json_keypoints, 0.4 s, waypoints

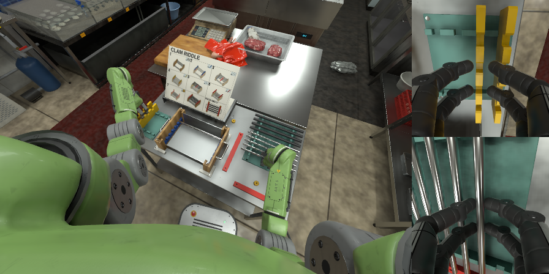R 471 -238 23, 36 -9 -93, -90 22 -37, 7, tips 18 -11 146, 18 12 146, -18 12 146, -18 -11 147. L 553 511 100, 1 0 -100, 24 97 0, 17, tips 18 17 146, 18 -17 147, -18 -17 147, -18 17 146. Base. Head 13 60. Camera 99 17 789, 49 11 -87, 23 -97 0
{"right": {"points": [427.0, -228.0, 134.5, 482.9, -241.3, 28.3, 458.6, -235.4, 18.2], "thumb": [18.4, -11.3, 146.0], "index": [18.4, 11.7, 146.1], "middle": [-18.4, 11.8, 145.9], "ring": [-18.4, -11.2, 146.7]}, "left": {"points": [552.4, 510.3, 219.6, 557.5, 528.8, 99.7, 548.6, 492.5, 99.5], "thumb": [18.4, 16.8, 146.3], "index": [18.4, -16.6, 146.7], "middle": [-18.4, -16.5, 146.6], "ring": [-18.4, 17.0, 146.2]}, "base": [0.0, 0.0, 0.000], "head": [0.228, 1.045]}

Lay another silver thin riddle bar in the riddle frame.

{"right": {"points": [427.8, -222.1, 159.1, 480.6, -234.7, 51.5, 462.5, -230.4, 44.1], "thumb": [18.4, -4.6, 143.0], "index": [18.4, -0.1, 141.2], "middle": [-18.4, -0.1, 141.0], "ring": [-18.4, 0.2, 142.2]}, "left": {"points": [552.4, 510.2, 219.6, 557.5, 529.0, 99.7, 548.4, 492.2, 99.6], "thumb": [18.4, 17.1, 146.4], "index": [18.4, -16.9, 146.8], "middle": [-18.4, -16.9, 146.7], "ring": [-18.4, 17.2, 146.3]}, "base": [0.1, 0.0, 0.000], "head": [0.226, 1.042]}
